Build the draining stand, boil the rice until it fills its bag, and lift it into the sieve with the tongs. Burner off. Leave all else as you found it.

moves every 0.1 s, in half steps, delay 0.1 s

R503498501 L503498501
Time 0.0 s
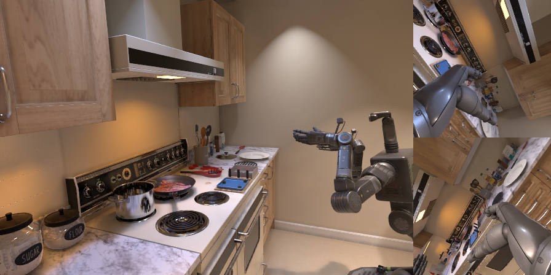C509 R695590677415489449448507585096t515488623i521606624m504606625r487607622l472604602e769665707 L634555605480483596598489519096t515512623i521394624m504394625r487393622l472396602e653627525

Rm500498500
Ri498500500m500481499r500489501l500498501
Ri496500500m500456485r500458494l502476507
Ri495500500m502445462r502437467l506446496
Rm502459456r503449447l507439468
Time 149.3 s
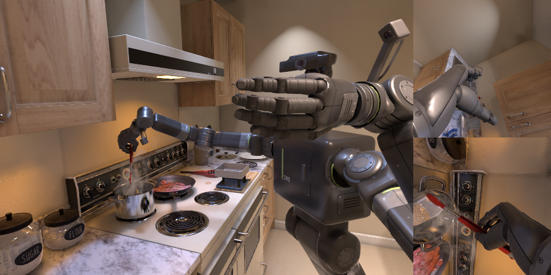C509 R410562541495570571403512481006t516533623i521555625m504553623r488551620l473549608e498553547 L521500337405483526528489595096t515512623i521394624m504394625r487393622l472396602e596576322

hold
hold
hold
hold
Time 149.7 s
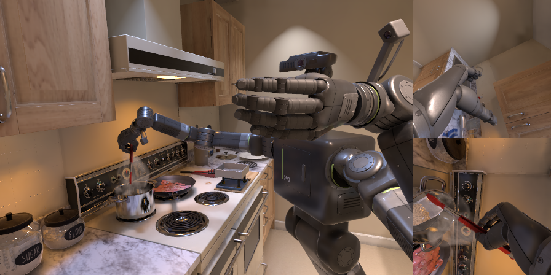C509 R410562541495570571403512481006t516533623i521555625m504553623r488551620l473549608e498553547 L521500337405483526528489595096t515512623i521394624m504394625r487393622l472396602e596576322

hold
hold
hold
hold
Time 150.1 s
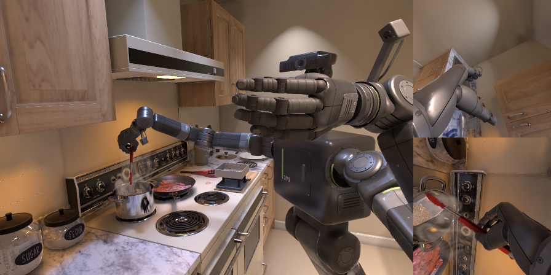C509 R410562541495570571403512481006t516533623i521555625m504553623r488551620l473549608e498553547 L521500337405483526528489595096t515512623i521394624m504394625r487393622l472396602e596576322

hold
hold
hold
hold
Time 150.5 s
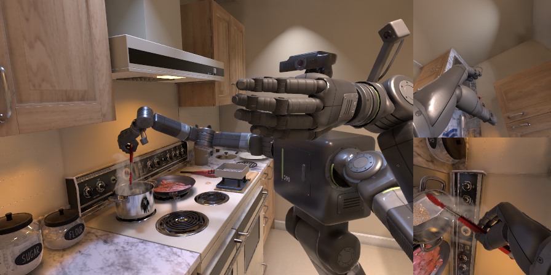C509 R410562541495570571403512481006t516533623i521555625m504553623r488551620l473549608e498553547 L521500337405483526528489595096t515512623i521394624m504394625r487393622l472396602e596576322

hold
hold
hold
hold
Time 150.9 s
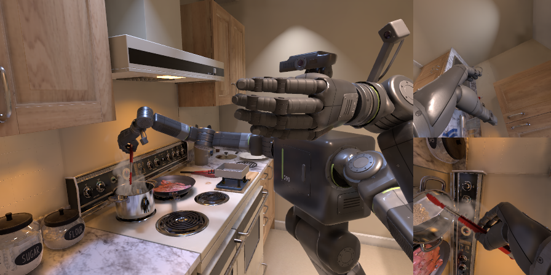C509 R410562541495570571403512481006t516533623i521555625m504553623r488551620l473549608e498553547 L521500337405483526528489595096t515512623i521394624m504394625r487393622l472396602e596576322

hold
hold
hold
hold
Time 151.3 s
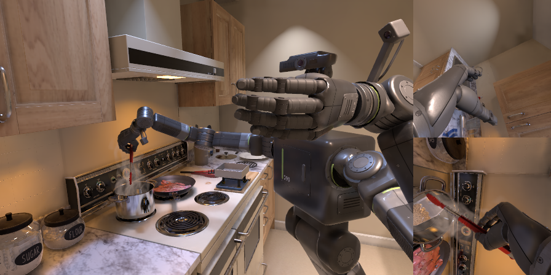C509 R410562541495570571403512481006t516533623i521555625m504553623r488551620l473549608e498553547 L521500337405483526528489595096t515512623i521394624m504394625r487393622l472396602e596576322

hold
hold
hold
hold
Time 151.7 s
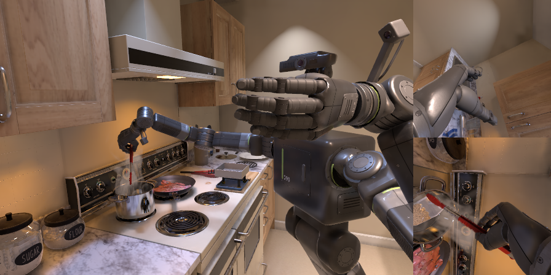C509 R410562541495570571403512481006t516533623i521555625m504553623r488551620l473549608e498553547 L521500337405483526528489595096t515512623i521394624m504394625r487393622l472396602e596576322

hold
hold
hold
hold
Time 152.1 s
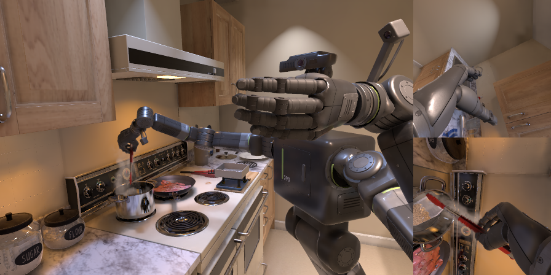C509 R410562541495570571403512481006t516533623i521555625m504553623r488551620l473549608e498553547 L521500337405483526528489595096t515512623i521394624m504394625r487393622l472396602e596576322

hold
hold
hold
hold
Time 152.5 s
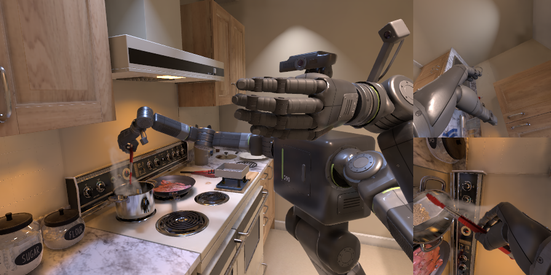C509 R410562541495570571403512481006t516533623i521555625m504553623r488551620l473549608e498553547 L521500337405483526528489595096t515512623i521394624m504394625r487393622l472396602e596576322

hold
hold
hold
hold
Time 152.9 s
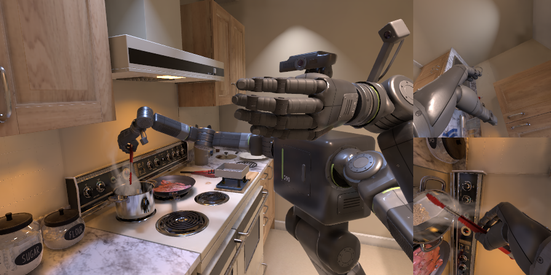C509 R410562541495570571403512481006t516533623i521555625m504553623r488551620l473549608e498553547 L521500337405483526528489595096t515512623i521394624m504394625r487393622l472396602e596576322

hold
hold
hold
hold
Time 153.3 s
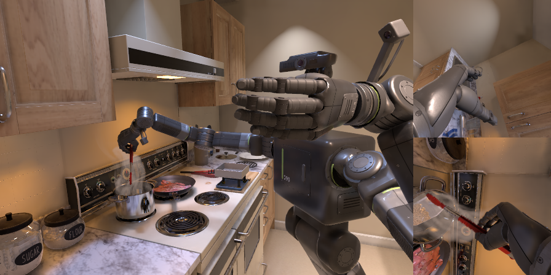C509 R410562541495570571403512481006t516533623i521555625m504553623r488551620l473549608e498553547 L521500337405483526528489595096t515512623i521394624m504394625r487393622l472396602e596576322

hold
hold
hold
hold
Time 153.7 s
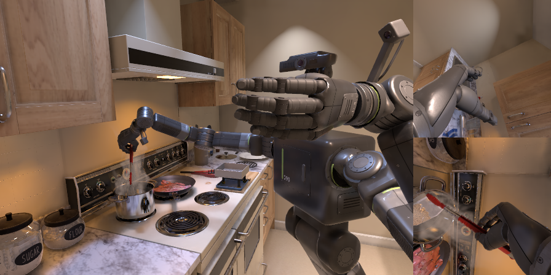C509 R410562541495570571403512481006t516533623i521555625m504553623r488551620l473549608e498553547 L521500337405483526528489595096t515512623i521394624m504394625r487393622l472396602e596576322

hold
hold
hold
Ri498473485
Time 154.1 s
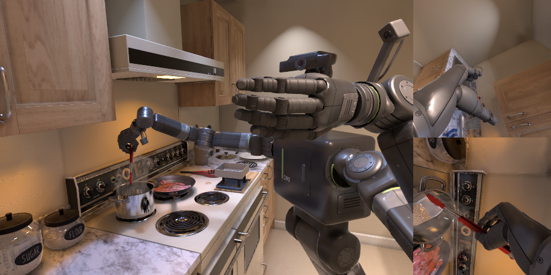C509 R410562541495570571403512481006t516533623i521555625m504553623r488551620l473549608e498553547 L521500337405483526528489595096t515512623i521394624m504394625r487393622l472396602e596576322

hold
hold
hold
hold
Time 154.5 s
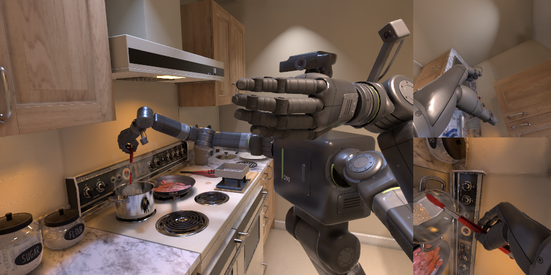C509 R410562541495570571403512481006t516533623i521555625m504553623r488551620l473549608e498553547 L521500337405483526528489595096t515512623i521394624m504394625r487393622l472396602e596576322

hold
hold
hold
hold
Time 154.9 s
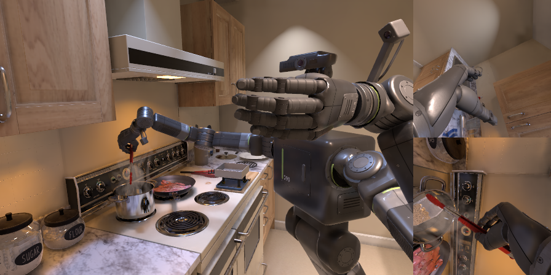C509 R410562541495570571403512481006t516533623i521555625m504553623r488551620l473549608e498553547 L521500337405483526528489595096t515512623i521394624m504394625r487393622l472396602e596576322

hold
hold
hold
hold
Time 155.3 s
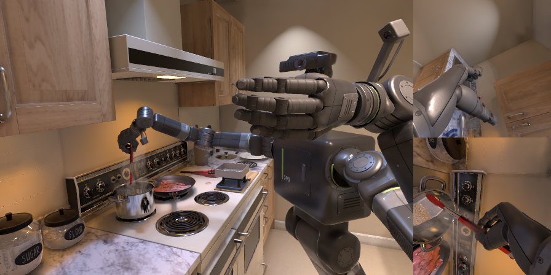C509 R410562541495570571403512481006t516533623i521555625m504553623r488551620l473549608e498553547 L521500337405483526528489595096t515512623i521394624m504394625r487393622l472396602e596576322

hold
hold
hold
hold
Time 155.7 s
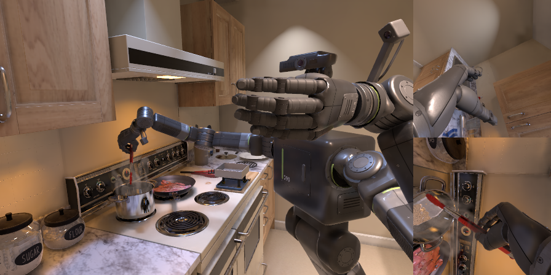C509 R410562541495570571403512481006t516533623i521555625m504553623r488551620l473549608e498553547 L521500337405483526528489595096t515512623i521394624m504394625r487393622l472396602e596576322

hold
hold
hold
hold
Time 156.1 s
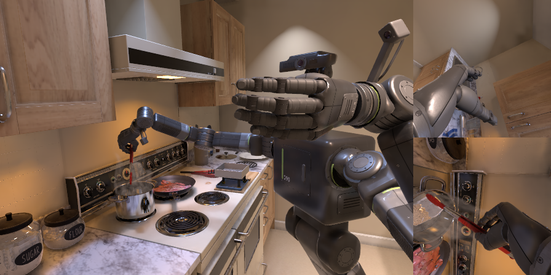C509 R410562541495570571403512481006t516533623i521555625m504553623r488551620l473549608e498553547 L521500337405483526528489595096t515512623i521394624m504394625r487393622l472396602e596576322

hold
hold
hold
hold
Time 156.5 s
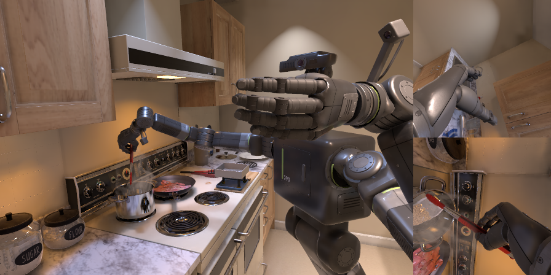C509 R410562541495570571403512481006t516533623i521555625m504553623r488551620l473549608e498553547 L521500337405483526528489595096t515512623i521394624m504394625r487393622l472396602e596576322

hold
hold
hold
hold
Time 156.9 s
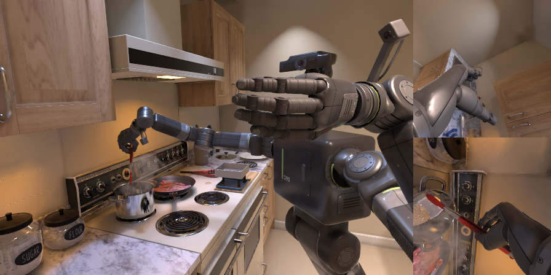C509 R410562541495570571403512481006t516533623i521555625m504553623r488551620l473549608e498553547 L521500337405483526528489595096t515512623i521394624m504394625r487393622l472396602e596576322

hold
hold
hold
hold
